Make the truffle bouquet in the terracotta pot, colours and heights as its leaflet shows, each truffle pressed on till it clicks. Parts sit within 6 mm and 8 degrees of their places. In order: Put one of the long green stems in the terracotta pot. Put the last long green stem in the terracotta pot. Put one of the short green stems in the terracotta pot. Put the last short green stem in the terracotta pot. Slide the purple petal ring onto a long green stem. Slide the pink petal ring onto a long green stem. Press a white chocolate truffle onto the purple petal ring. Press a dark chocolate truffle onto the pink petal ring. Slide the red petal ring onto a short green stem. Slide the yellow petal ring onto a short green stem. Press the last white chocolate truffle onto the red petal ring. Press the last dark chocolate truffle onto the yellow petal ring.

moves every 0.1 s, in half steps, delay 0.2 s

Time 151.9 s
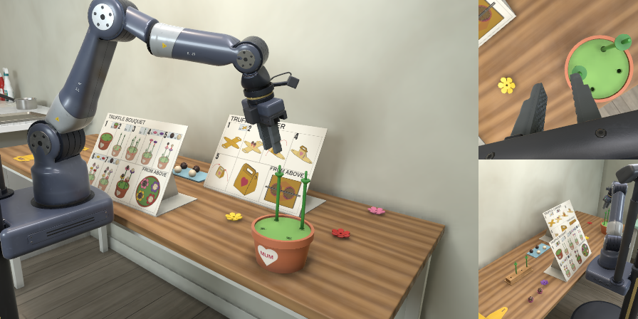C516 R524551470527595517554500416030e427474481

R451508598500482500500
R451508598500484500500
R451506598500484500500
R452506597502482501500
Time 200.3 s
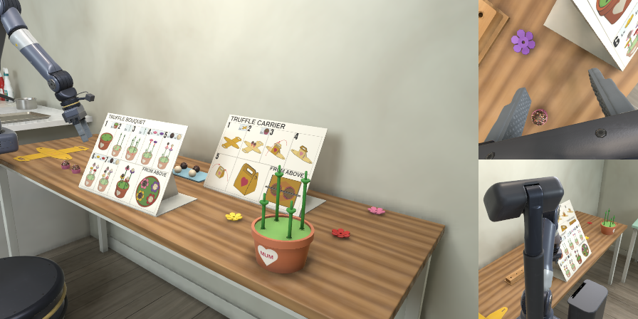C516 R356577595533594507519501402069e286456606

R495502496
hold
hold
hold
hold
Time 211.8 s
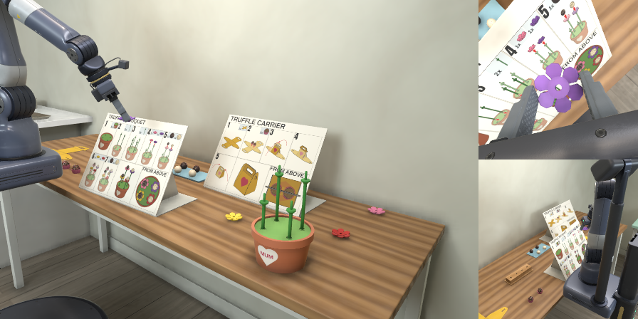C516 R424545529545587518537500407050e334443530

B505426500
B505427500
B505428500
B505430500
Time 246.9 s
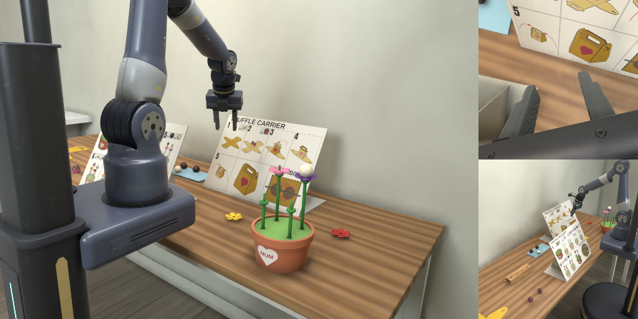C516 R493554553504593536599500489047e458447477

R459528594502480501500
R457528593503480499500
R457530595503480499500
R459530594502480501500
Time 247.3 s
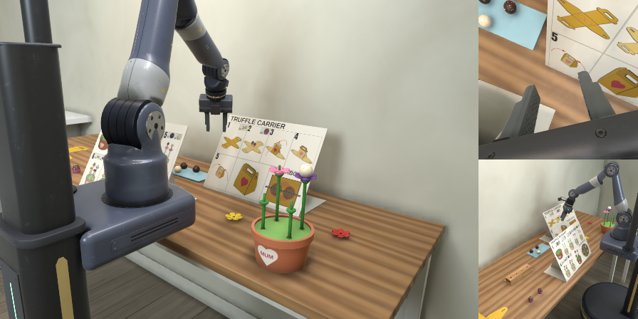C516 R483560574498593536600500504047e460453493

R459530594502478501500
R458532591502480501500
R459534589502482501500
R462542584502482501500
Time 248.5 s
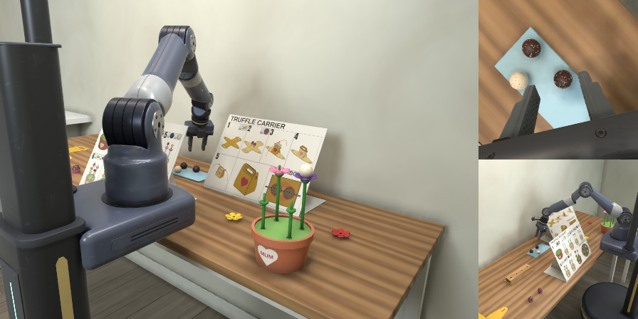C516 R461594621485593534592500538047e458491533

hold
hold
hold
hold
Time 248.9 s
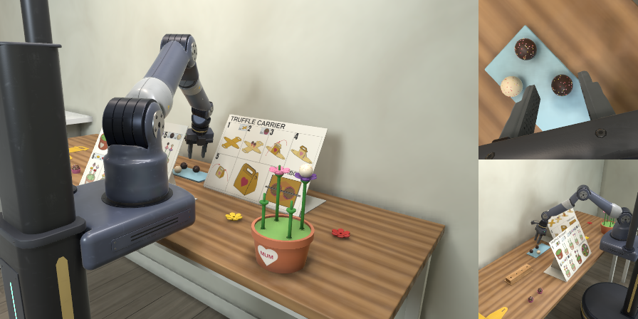C516 R461598621485593535592500538047e458493533

hold
R502498496
R501496494
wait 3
R501510498
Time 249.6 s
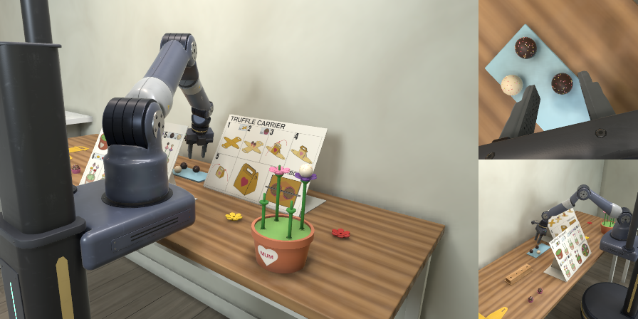C516 R462598621485593535592500538047e458492533

R501522498
R498534499
R498542499500498500500
R499542497
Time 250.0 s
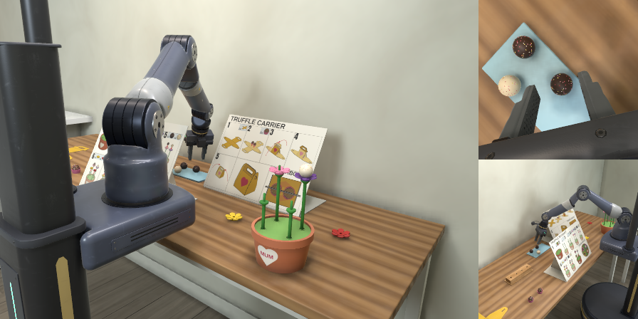C516 R462601621485593535592500538047e458495535

R501534498
R501524498
R499514497
R499504497
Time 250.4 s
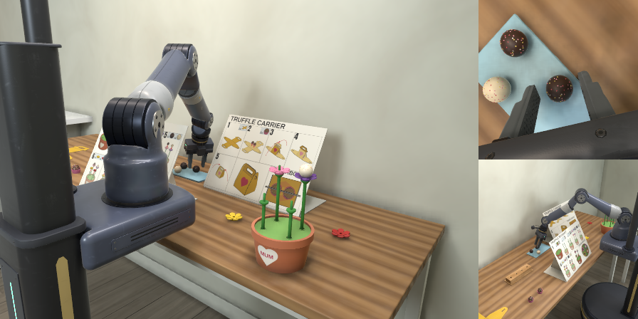C516 R461610621485593534592500539047e459501537

R501500498
hold
hold
R499498497501500498474
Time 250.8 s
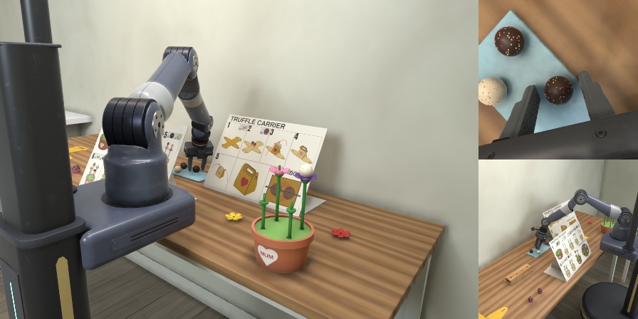C516 R461612621485593534592500539047e459501537

hold
hold
hold
hold
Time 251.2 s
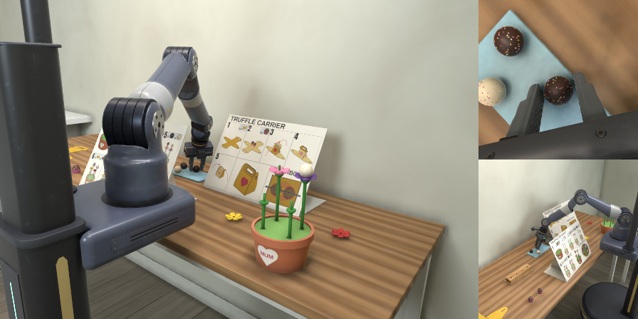C516 R461612621486593535592499539031e459501537

hold
R501494498
R501480498
R502462496
R501434494
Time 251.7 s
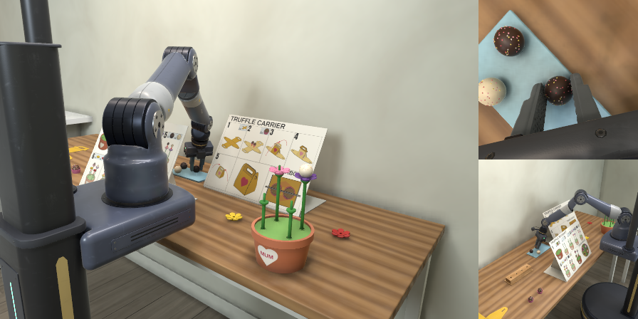C516 R461612621486593535592500539030e459501537

R503410490499502502500
R506398483
R509396471500504500500
R514400458500506500500
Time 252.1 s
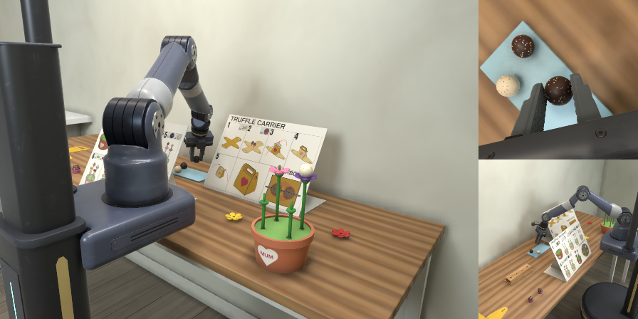C516 R462596620486593535592500538030e458488531

R519410447500508500500
R525420434500510500500
R527430422498510499500
R531442413498512499500
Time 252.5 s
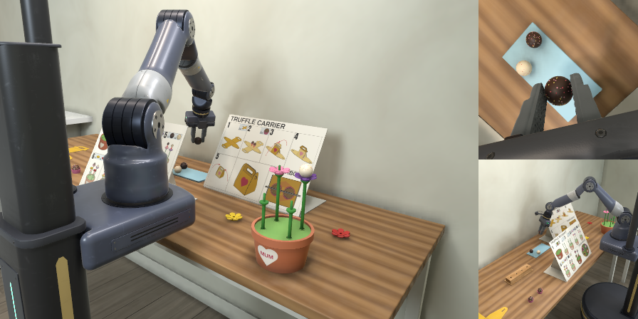C516 R465575610488592536594500533030e458471518

R534452407500514500500
R536462402500514500500
R536470402497514501500
R536474402497514501500
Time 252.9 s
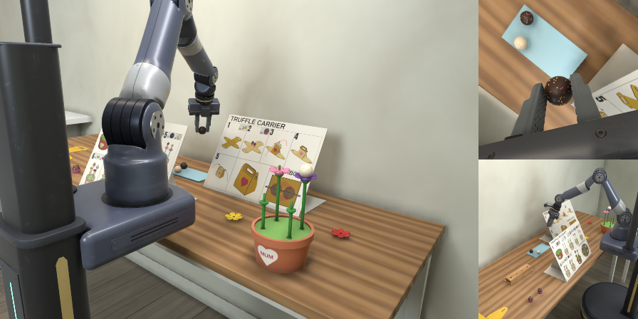C516 R472563591491592537597500524030e459457501

R537474400500514500500
R538474398500514500500
R538476398498516499500
R537480400498516499500
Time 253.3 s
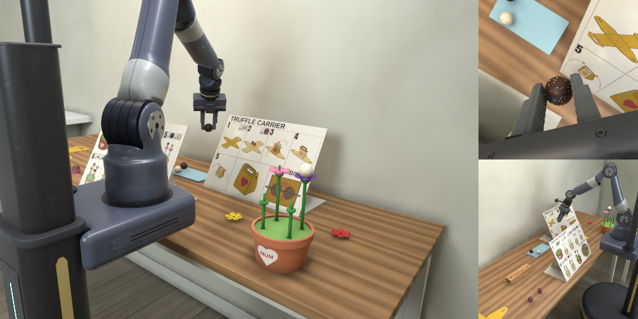C516 R480557570495592538599500513030e458449484

R537482400498514499500
R537484400500514500500
R538486398500514500500
R538488398498516499500
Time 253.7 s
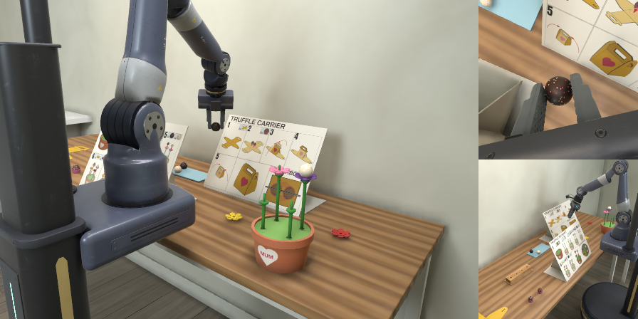C516 R488552548499592538600500502030e454444467

R540490399498516499500
R540492399498514499500
R538494398498514499500
R538498398498516499500
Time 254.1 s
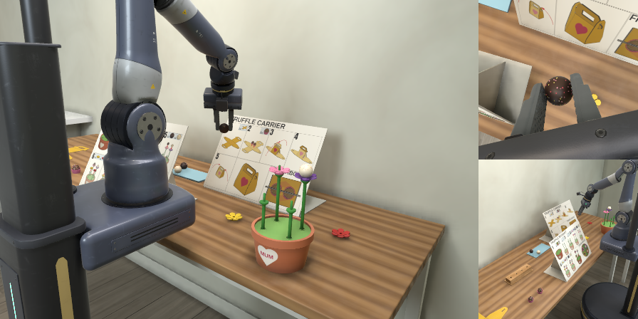C516 R496550526504592538600500491030e447443455

R539500401498516499500
R542500400498514499500
R541502397498514499500
R539504401497514501500
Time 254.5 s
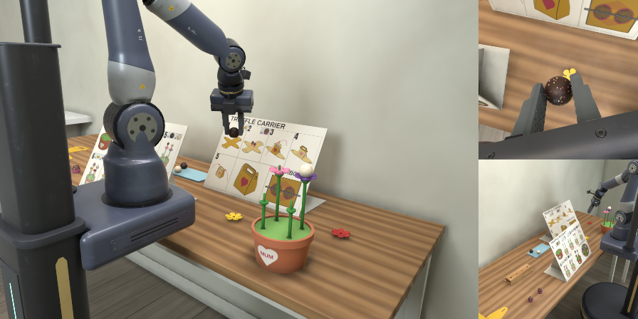C516 R504549504508592537598500479030e440443451

R539504401497516501500
R542504398498516499500
R542504400498514499500
R541502402498514499500
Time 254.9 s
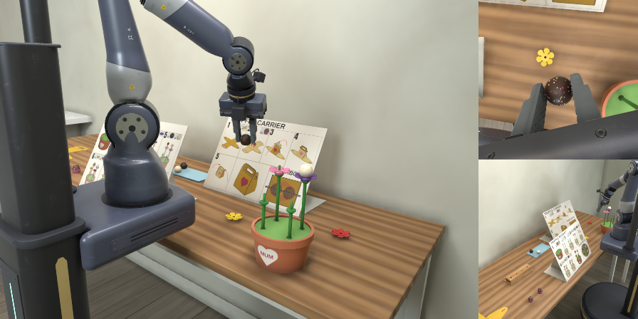C516 R512550482512592536595500468030e440443453

R538502407498514499500
R529502427497510501500
R520502454497506501500
R511502477
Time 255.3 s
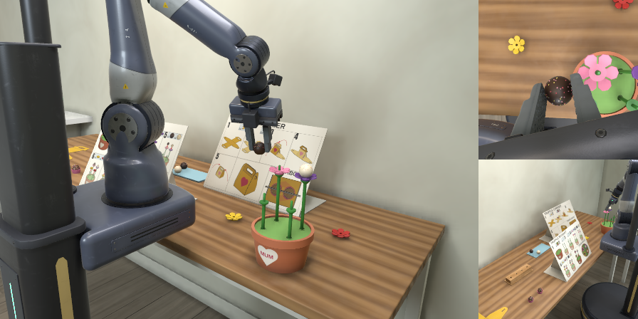C516 R520550461516592535591500459030e447443453

hold
hold
hold
hold
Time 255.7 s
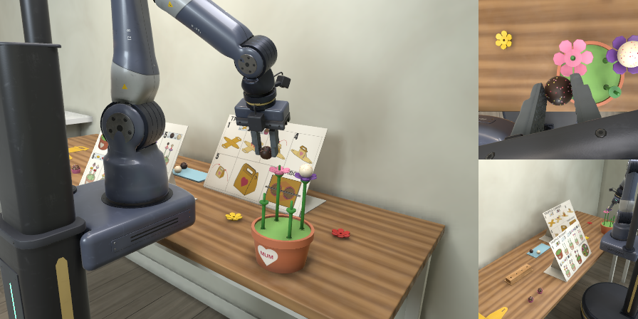C516 R522551457516593534590500457030e448443452

hold
R499500502
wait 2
R502500501
hold
R504502502
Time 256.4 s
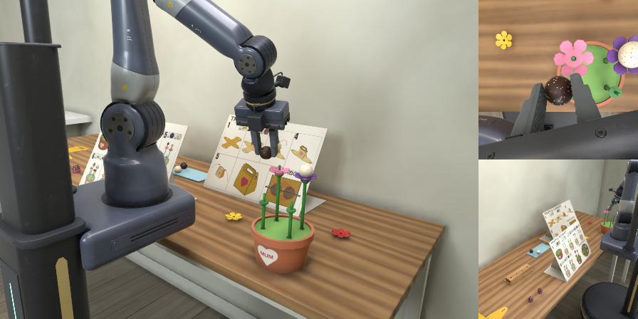C516 R522551457516593534590500457030e448443452

R514504507
R527506513
R534508517
R534508517
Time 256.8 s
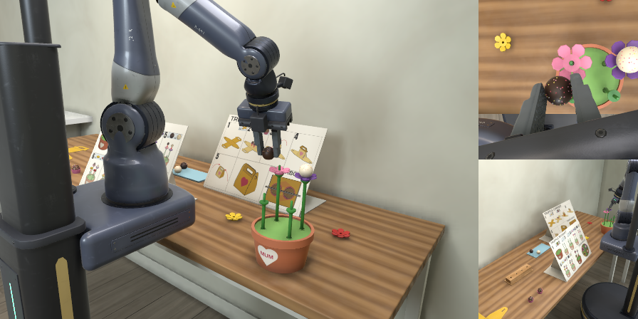C516 R525552458516593534590500457030e452443452

R524510514
R514512507
R505514503
R502512501
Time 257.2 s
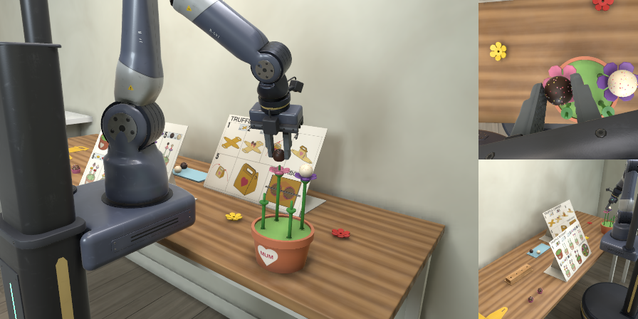C516 R531554461516593534590500457030e458444451

R500514500
R500516500
R498516499
R500516500
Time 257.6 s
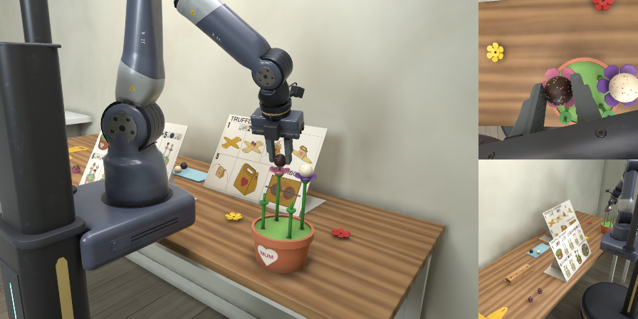C516 R531557461516593534590500457030e461444451

R500514500
R498514499
R498518499
R499518502
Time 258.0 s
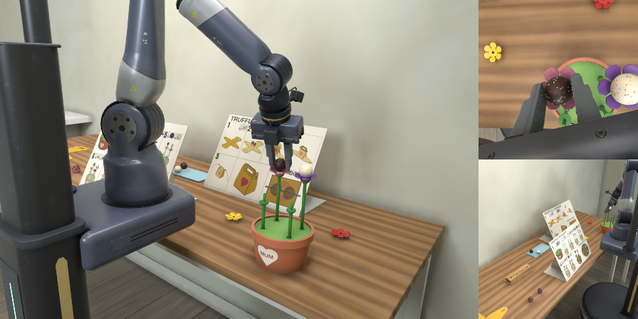C516 R531559461517593534590499457030e463444450

hold
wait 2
R497508501
R496502503499500502510
R498500504
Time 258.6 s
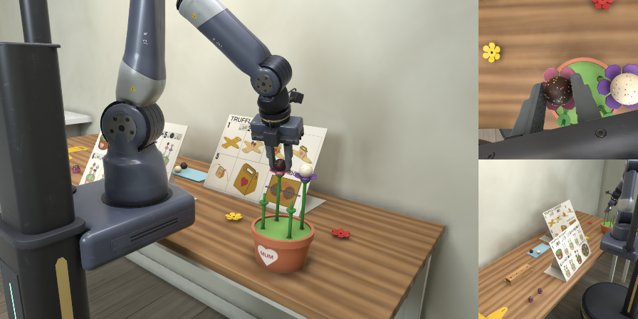C516 R531560461517592534590499457030e463444450

R499500502
hold
R500496500
R500482500
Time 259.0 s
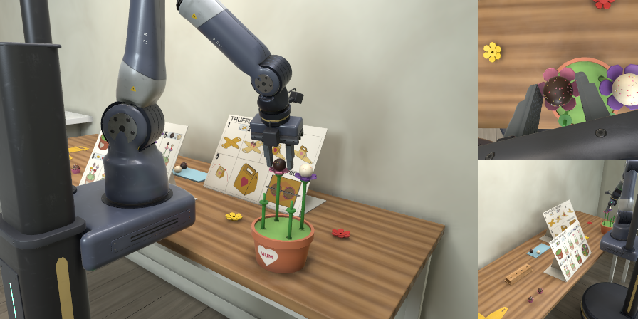C516 R531560461517593534590499457040e463444451

R500468500500500500528
R505454503
R514450507500498500500
R529476514
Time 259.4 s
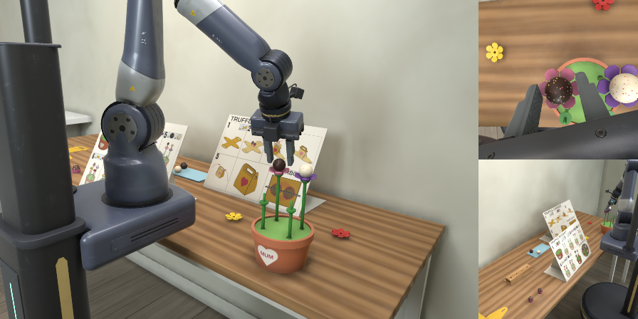C516 R531555461517593534590499457046e458444451

R548508521499496502500
R567534530499492502500
R579550534500492500500
R582556537498492499500
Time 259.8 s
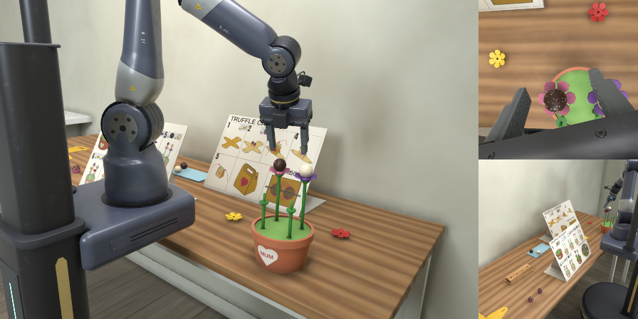C516 R539552465515593533591500460068e467445452

R582556537498492499500
R580558536498492499500
R577560533498494499500
R569564531498494499500
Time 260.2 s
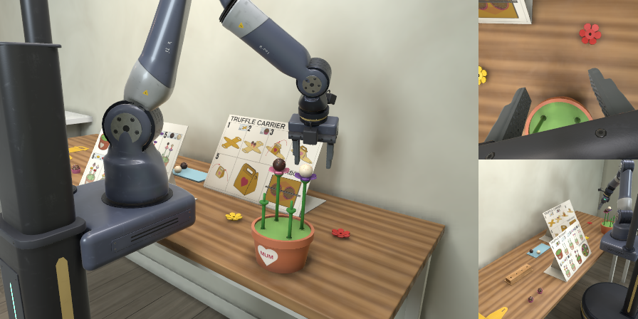C516 R557564473512594533594500466068e489454454

R564570529500494500500
R555576524500496500500
R544582519498496499500
R531582513
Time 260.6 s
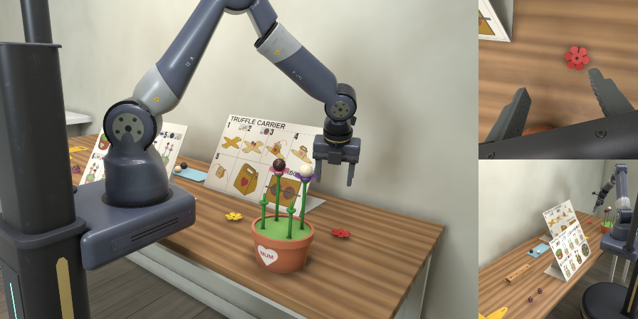C516 R572579480510594533595501470068e507467458

R522580509
R512564503501500498500
R502544501
R498520499
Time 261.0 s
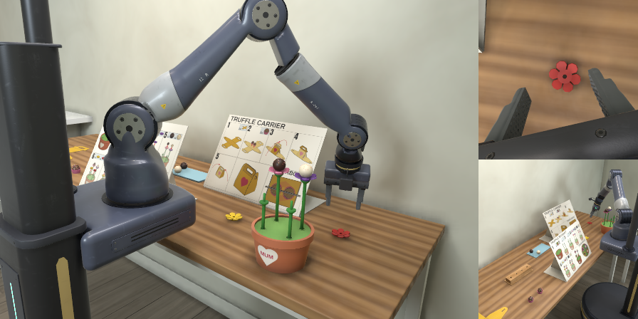C516 R579597483509594532596500472068e518479460

R498506499
hold
hold
hold
